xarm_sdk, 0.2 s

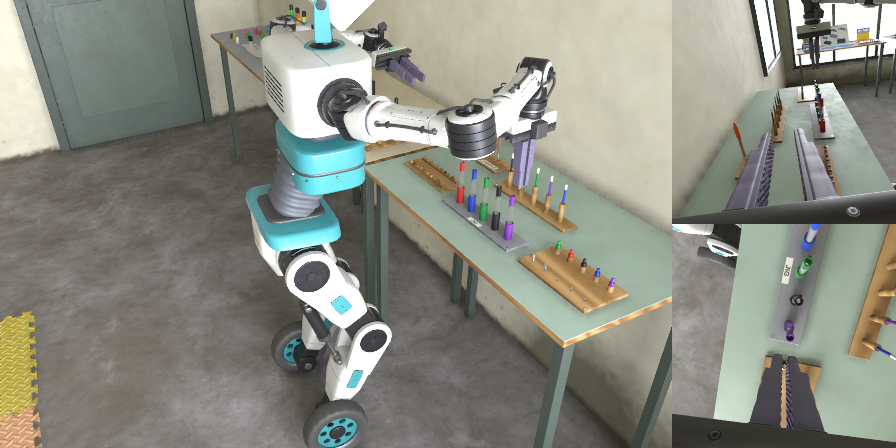R 422 -357 190, 0 -1 -100, 99 16 0, 6. L 448 250 243, 20 -95 -24, -98 -21 0, 26. Base. Camera -386 -1405 890, 26 80 -54, 94 -34 -4
right.set_servo_cartesian([421.7, -356.6, 189.7, -180.0, 0.6, 99.4])
right.set_gripper_position(39)
left.set_servo_cartesian([447.9, 250.2, 243.0, -179.6, -76.0, -78.6])
left.set_gripper_position(171)
base.move(0.0, 0.0, 0.0)

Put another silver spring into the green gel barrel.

right.set_servo_cartesian([418.9, -292.8, 194.7, -179.9, 0.0, 99.3])
right.set_gripper_position(41)
left.set_servo_cartesian([447.9, 250.3, 242.5, -179.7, -76.0, -78.4])
base.move(-0.1, 0.0, 0.0)
